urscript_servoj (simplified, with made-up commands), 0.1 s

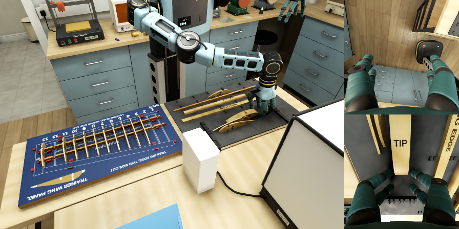R joints 70 -8 -73 40 -116 84 58, 554 45 882, 1 5 -100, -98 20 0, 34, tips 18 -25 131, 19 25 131, -19 25 131, -19 -25 131. L joints 57 115 -46 112 -73 97 -87, 303 507 1110, 0 0 -100, 0 -100 0, 112, tips 19 66 131, 19 -66 131, -19 -66 131, -19 66 131. Torso joints 731. Base. Camera 946 -637 1482, -64 40 -66, 55 83 -3
right: servoj([1.2151, -0.1468, -1.2771, 0.6979, -2.0275, 1.4670, 1.0075])
right: rq_move(178)
right: set_thumb([0.018, -0.025, 0.131])
right: set_index([0.019, 0.025, 0.131])
right: set_middle([-0.019, 0.025, 0.131])
right: set_ring([-0.019, -0.025, 0.131])
left: servoj([0.9905, 2.0101, -0.8110, 1.9526, -1.2673, 1.6849, -1.5194])
left: rq_move(0)
left: set_thumb([0.019, 0.066, 0.131])
left: set_index([0.019, -0.066, 0.131])
left: set_middle([-0.019, -0.066, 0.131])
left: set_ring([-0.019, 0.066, 0.131])
set_torso([0.731])
set_base([0.000, 0.000, 0.0000])

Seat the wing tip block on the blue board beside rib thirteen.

right: servoj([1.2151, -0.1469, -1.2767, 0.6971, -2.0271, 1.4667, 1.0068])
right: rq_move(222)
right: set_thumb([0.018, -0.016, 0.130])
right: set_index([0.019, 0.014, 0.130])
right: set_middle([-0.019, 0.014, 0.130])
right: set_ring([-0.019, -0.014, 0.130])
set_base([0.000, 0.000, -0.0001])
